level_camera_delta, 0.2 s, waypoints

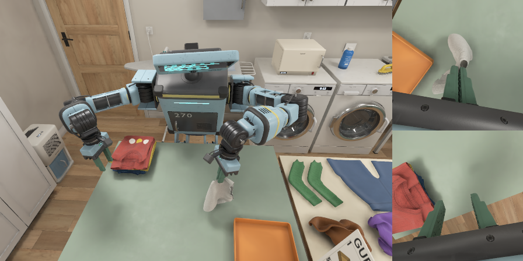R -374 660 619, 13 99 -4, -25 -1 -97, 44. L 81 656 534, -16 99 -6, -32 1 95, 2. Base. Camera 869, -1 62 78, 100 1 0

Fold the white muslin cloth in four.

R500500500 L519496485500486500499 B500500500
